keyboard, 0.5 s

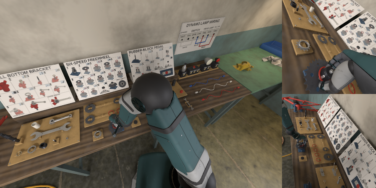R -176 733 337, -1 100 2, -74 -2 67, 39, tips 15 17 124, 21 72 125, 4 71 125. Base. Camera 796, 0 77 64, 100 0 0

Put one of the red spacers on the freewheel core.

> r1 w1 z5 thumb -1 -15 2 index 1 11 2 middle 0 5 1
